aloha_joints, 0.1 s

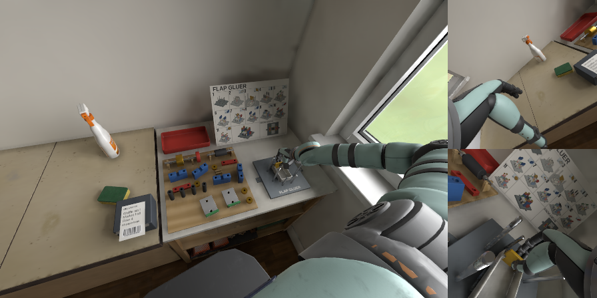R joints 10 85 -45 99 37 -30 79, 392 -504 765, -1 1 -100, 97 -24 -1, 8, tips 13 28 105, 18 47 106, 3 49 105. L joints 37 136 -52 140 81 -26 59, 338 395 1030, -1 0 -100, -100 0 1, 81, tips 13 10 103, 18 -89 104, 3 -90 105. Torso joints 262. Base. Head -27 44. Camera 118 -38 1386, 56 -33 -76, -46 -89 5
[0.637, 2.368, -0.904, 2.451, 1.418, -0.445, 1.032, 1.00, 0.013, 0.010, 0.103, 0.018, -0.089, 0.104, 0.003, -0.090, 0.105, 0.172, 1.482, -0.787, 1.719, 0.646, -0.523, 1.377, 0.09, 0.013, 0.028, 0.105, 0.018, 0.047, 0.106, 0.003, 0.049, 0.105, 0.262, 0.000, 0.000, 0.000, -0.477, 0.771]

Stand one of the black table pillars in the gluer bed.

[0.638, 2.370, -0.904, 2.452, 1.419, -0.444, 1.031, 1.00, 0.013, 0.010, 0.103, 0.018, -0.089, 0.104, 0.003, -0.090, 0.105, 0.171, 1.483, -0.786, 1.720, 0.645, -0.523, 1.378, 0.18, 0.013, 0.026, 0.105, 0.018, 0.053, 0.105, 0.003, 0.053, 0.105, 0.262, 0.000, 0.000, 0.000, -0.477, 0.771]
